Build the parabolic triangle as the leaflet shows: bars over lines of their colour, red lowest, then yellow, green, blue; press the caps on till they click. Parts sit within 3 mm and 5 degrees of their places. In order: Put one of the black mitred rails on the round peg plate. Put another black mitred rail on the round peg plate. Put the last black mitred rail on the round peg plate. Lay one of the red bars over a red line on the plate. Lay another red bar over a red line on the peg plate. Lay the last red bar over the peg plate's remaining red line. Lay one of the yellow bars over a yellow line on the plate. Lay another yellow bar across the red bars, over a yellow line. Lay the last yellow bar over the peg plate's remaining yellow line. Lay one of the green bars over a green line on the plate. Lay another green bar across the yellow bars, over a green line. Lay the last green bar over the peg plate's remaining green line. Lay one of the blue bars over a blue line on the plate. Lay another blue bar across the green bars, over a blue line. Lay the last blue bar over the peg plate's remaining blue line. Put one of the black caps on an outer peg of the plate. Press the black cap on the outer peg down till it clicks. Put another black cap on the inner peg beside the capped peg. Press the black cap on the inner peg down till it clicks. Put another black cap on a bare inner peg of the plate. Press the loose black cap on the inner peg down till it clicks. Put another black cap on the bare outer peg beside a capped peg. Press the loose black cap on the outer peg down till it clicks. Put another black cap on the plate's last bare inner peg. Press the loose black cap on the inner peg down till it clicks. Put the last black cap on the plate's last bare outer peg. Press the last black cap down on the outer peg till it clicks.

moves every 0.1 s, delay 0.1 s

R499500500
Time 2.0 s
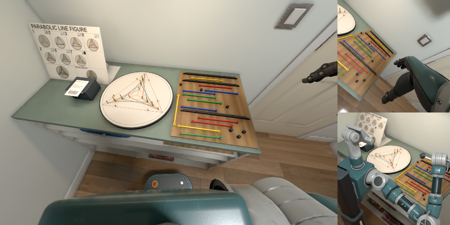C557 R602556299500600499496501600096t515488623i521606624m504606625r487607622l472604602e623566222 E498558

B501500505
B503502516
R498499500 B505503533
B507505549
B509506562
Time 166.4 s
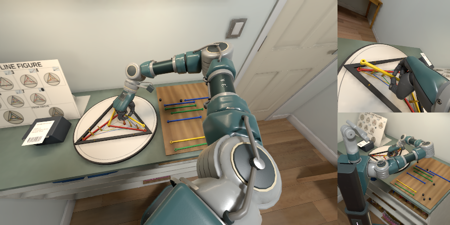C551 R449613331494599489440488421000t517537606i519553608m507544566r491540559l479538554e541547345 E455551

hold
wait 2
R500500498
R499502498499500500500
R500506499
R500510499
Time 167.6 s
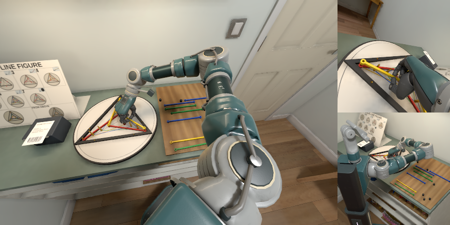C551 R449620331495599488440488421000t517537606i519553608m507544566r491540559l479538554e540551345 E455551

R500504498
hold
hold
hold
R500503499
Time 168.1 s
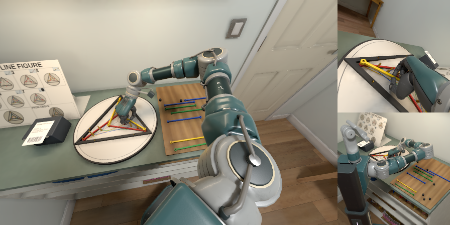C551 R449622331495599488440488421000t517537606i519553608m507544566r491540559l479538554e540551345 E455551

R500507499
R500506499
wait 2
Rt502513492i503487491
Rt501505498i501495498
Rt500499500i500501500
Rt500498500
Rt500498500i500503500
Rt500497500i500503500
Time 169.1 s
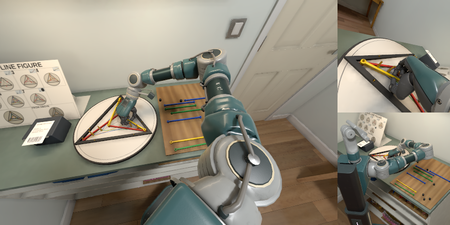C551 R449624331495599488440487421000t517535606i519555608m507544566r491540559l479538554e539552345 E455551

Rt500495500i499507500m500500501r500500501l500500501
Rt500496500m500500505r500500502l500500503
Rt500499500m500500506r499501504
Rm500500506r499501504
Rt500501501m500500504r499501503l500500501
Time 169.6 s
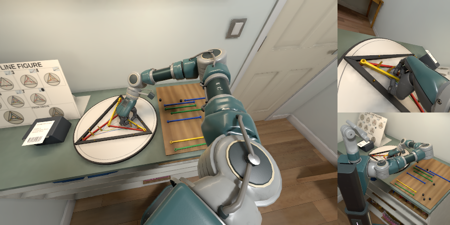C551 R449623331495599488440488421007t517531606i518562608m507544571r490540562l479538557e539552345 E455551

Rr500500502l500500501
Rr500500502
Rr500500502l500501501
Rm500500501
Rr500500501l500501501
R500495499
R500490499l500500501
R500483498e500492500
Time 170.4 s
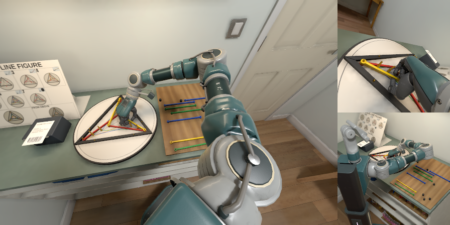C551 R449623331495599488440487421006t517532607i518562608m507543574r490540566l478539559e539552345 E455551

R500478498e503488499
R500474498
R502476498
R509486496500498500500
R519500493500495500500
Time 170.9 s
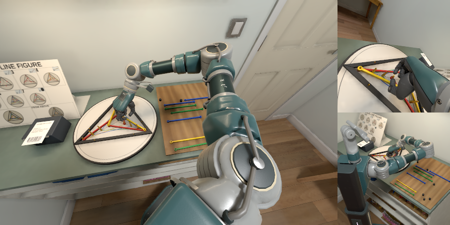C551 R449612331495599489440488421006t517532607i518562608m507543574r490540566l478539559e541547345 E455551

R535505488500490500500
R548503485500487500500e533504492
R555502482500485500500e538503489
R555503482500485500500e537503487
R555504482500485499500
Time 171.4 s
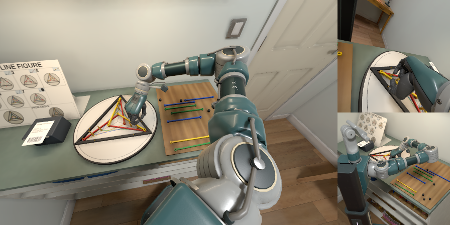C551 R468613326496599488455488412006t517532607i518562608m507543574r490540566l478539559e555549341 E455551

R555505482500485499500
R555505482500485500500
R556506482500485500500
R556506482500485500500
R555507482500484499500
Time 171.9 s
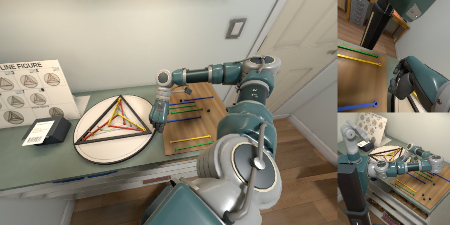C551 R496615318498599488479488403006t517532607i518562608m507543574r490540566l478539559e575552331 E455551

R554508482500484499500
R552509483500485499500
R541509486500489499500
R528508490500493499500e516506480
R514505495500496499500
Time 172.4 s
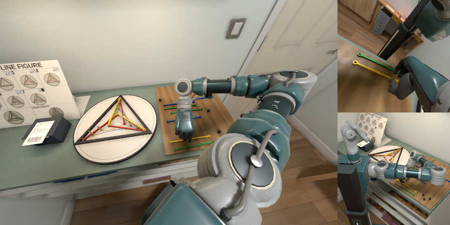C551 R522619310500599489504489401006t517532607i518562608m507543574r490540566l478539559e591556317 E455551

hold
hold
hold
hold
hold
